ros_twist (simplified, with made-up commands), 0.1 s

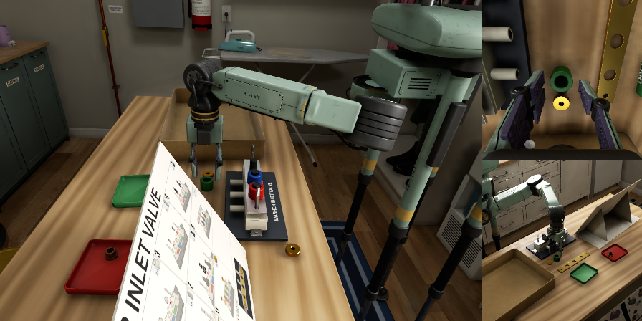R 695 167 937, 0 0 -100, 100 0 0, 46. Base. Camera 638 844 1383, -4 -85 -52, -100 2 4

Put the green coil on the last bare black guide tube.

twist: {linear: {x: 0.001, y: 0.000, z: -0.079}, angular: {x: 0.00, y: 0.00, z: 0.00}}
gripper: {position: 0.046}
cmd_vel: {linear: {x: 0.000, y: 0.000}, angular: {z: 0.00}}
